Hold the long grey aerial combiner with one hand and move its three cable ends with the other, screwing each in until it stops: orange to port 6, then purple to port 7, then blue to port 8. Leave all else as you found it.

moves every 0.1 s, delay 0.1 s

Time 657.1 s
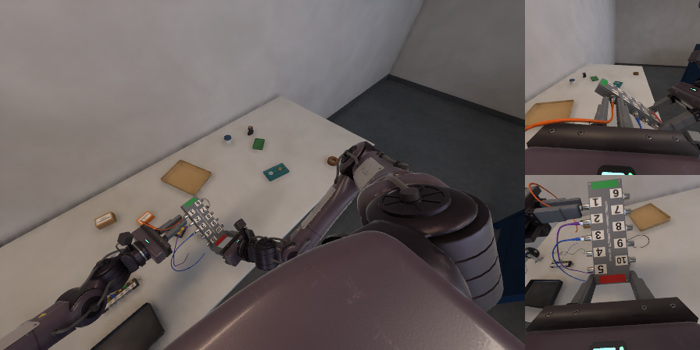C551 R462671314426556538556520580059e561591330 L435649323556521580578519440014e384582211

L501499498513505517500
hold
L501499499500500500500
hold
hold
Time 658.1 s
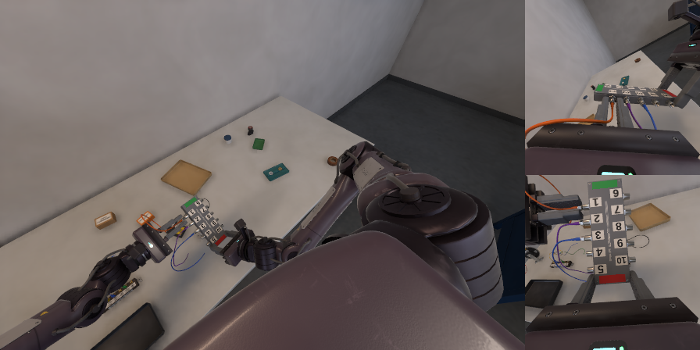C551 R462671314426556538556520580059e561591330 L435649323557520580560556443014e384580214

hold
L500499499500500500486
hold
hold
L501499499
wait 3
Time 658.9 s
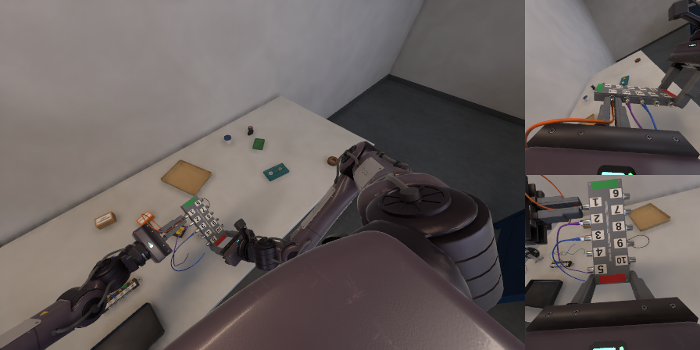C551 R462671314426556538556520580059e561591330 L435649323557520580560556443007e384580214

L501499499491497488500
L501499499478492469500
L501499498469489457500e502509492
L501499498467488453500
L501499499467488453500
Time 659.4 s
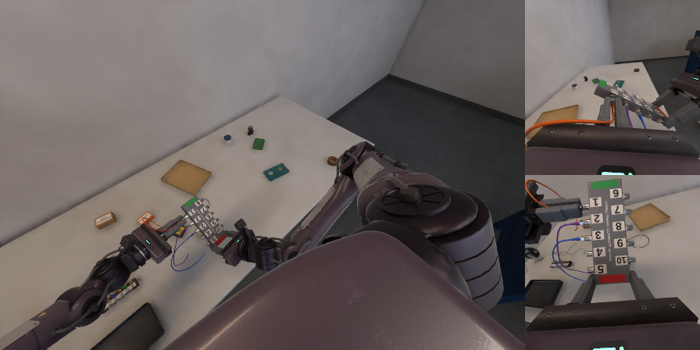C551 R462671314426556538556521580059e561591330 L435648323557521580580511441007e384582211

L501499499466488453500
L501499499466488453500
L501499499466488453500
L501499499467488453500e505509494
L501499499467488453500
